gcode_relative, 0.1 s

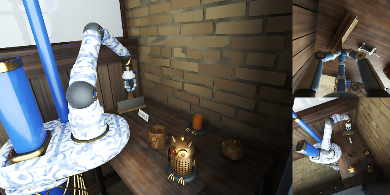R 330 472 160, 1 2 -100, 17 -98 -2, 0, tips 0 -9 146, 6 4 145, -5 4 146. Base. Camera 145 -647 561, 24 89 -38, 96 -29 -7

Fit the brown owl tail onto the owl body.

G91 G1 X3.8 Y-18.4 Z2.9 A-0.1 B0.0 C5.7 S3.4
